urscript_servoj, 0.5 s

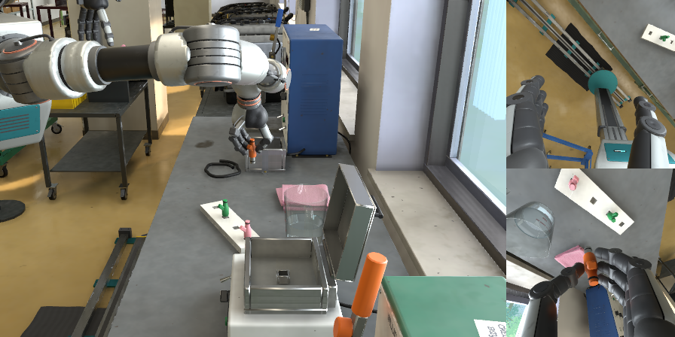R joints 106 58 -121 95 -78 50 95, 601 -305 267, 29 26 -92, -45 89 10, 17, tips 0 -17 144, 23 15 145, 0 17 147, -23 15 146. L joints 125 47 -100 106 -63 99 -31, 435 214 514, 0 0 -100, 0 -100 0, 126, tips 0 76 145, 23 -74 147, 0 -74 147, -23 -74 147. Torso joints 812. Base. Camera -274 -1325 735, 61 70 -37, 76 -65 0
servoj([1.8548, 1.0190, -2.1195, 1.6500, -1.3652, 0.8641, 1.6518]) # right
rq_move(222) # right
set_thumb([0.000, -0.017, 0.144]) # right
set_index([0.023, 0.015, 0.145]) # right
set_middle([0.000, 0.017, 0.147]) # right
set_ring([-0.023, 0.015, 0.146]) # right
servoj([2.1791, 0.8190, -1.7425, 1.8528, -1.0972, 1.7224, -0.5348]) # left
rq_move(0) # left
set_thumb([0.000, 0.076, 0.145]) # left
set_index([0.023, -0.074, 0.147]) # left
set_middle([0.000, -0.074, 0.147]) # left
set_ring([-0.023, -0.074, 0.147]) # left
set_torso([0.812])
set_base([0.000, 0.000, 0.0000])

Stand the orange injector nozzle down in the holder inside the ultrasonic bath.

servoj([1.8801, 1.2613, -2.1137, 1.7318, -1.3828, 0.9318, 1.4996]) # right
rq_move(252) # right
set_thumb([0.000, -0.014, 0.144]) # right
set_index([0.023, 0.016, 0.145]) # right
set_middle([0.000, 0.011, 0.145]) # right
servoj([2.1785, 0.8210, -1.7427, 1.8525, -1.0977, 1.7225, -0.5367]) # left
set_base([0.000, 0.000, -0.0001])
